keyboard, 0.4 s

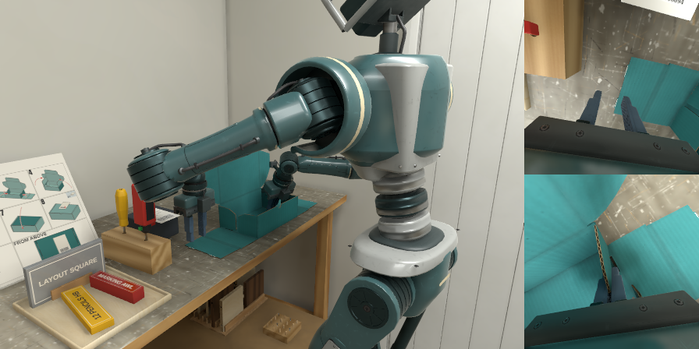R 33 488 1326, -27 89 38, 79 -2 61, 2. L -181 441 983, 0 100 0, 57 0 82, 36. Base. Camera 507, 0 27 96, 100 0 0

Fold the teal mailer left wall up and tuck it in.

R> x2 L> a8 f49 s11
